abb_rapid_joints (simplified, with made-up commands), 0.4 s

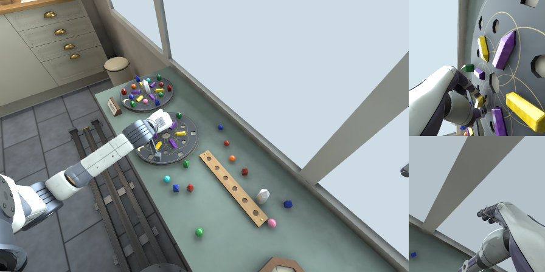R joints 93 20 -65 84 57 -97 54, 641 -63 395, 0 0 -100, 100 0 0, 96, tips 15 -12 123, 21 106 124, 4 106 125, -13 107 122, -28 104 102. L joints -18 30 17 114 -6 -59 -10, 423 547 34, 2 71 -70, -100 1 -2, 6, tips 14 -31 125, 16 -60 126, 7 -44 67, -10 -42 60, -22 -40 54. Torso joints 720. Camera 276 11 632, 35 49 -79, 81 -59 -1
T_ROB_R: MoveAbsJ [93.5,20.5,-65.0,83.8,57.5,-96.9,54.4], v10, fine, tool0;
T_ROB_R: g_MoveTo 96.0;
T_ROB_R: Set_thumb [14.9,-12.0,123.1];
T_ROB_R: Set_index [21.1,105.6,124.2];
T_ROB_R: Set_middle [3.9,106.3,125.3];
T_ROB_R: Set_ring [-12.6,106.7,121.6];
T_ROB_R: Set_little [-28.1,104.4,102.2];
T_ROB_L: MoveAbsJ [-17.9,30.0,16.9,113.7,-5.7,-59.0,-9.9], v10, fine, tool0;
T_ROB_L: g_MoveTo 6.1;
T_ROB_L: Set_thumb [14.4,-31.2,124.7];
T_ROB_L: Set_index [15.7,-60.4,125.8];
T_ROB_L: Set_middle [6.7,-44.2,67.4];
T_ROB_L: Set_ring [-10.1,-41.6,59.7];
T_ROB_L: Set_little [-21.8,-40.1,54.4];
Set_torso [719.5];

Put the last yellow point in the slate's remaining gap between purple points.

T_ROB_L: MoveAbsJ [-18.0,29.9,16.7,113.4,-5.9,-58.4,-9.9], v10, fine, tool0;
T_ROB_L: g_MoveTo 0.0;
T_ROB_L: Set_thumb [15.8,-37.8,123.6];
T_ROB_L: Set_index [16.6,-53.8,124.0];
T_ROB_L: Set_middle [6.7,-44.2,67.2];
T_ROB_L: Set_ring [-10.2,-40.9,60.0];
T_ROB_L: Set_little [-21.5,-40.1,54.3];
